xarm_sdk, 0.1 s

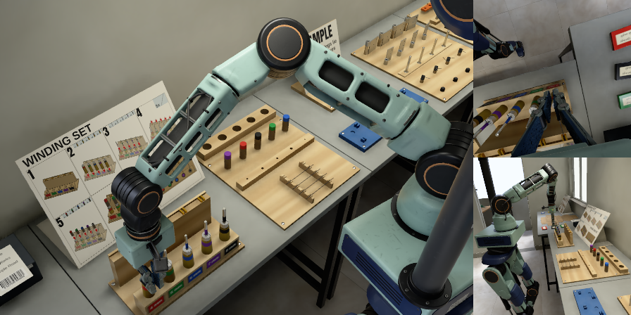R 275 499 117, 0 0 -100, -17 98 0, 7. Base. Camera -303 677 1049, 60 -39 -70, -54 -84 1
arm.set_servo_cartesian([275.4, 498.5, 116.9, 179.8, -0.1, -170.1])
arm.set_gripper_position(45)
base.move(0.0, 0.0, 0.0)

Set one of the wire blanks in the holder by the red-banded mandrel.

arm.set_servo_cartesian([275.3, 498.5, 116.8, 179.8, -0.2, -170.1])
arm.set_gripper_position(74)
base.move(-0.1, 0.1, 0.0)
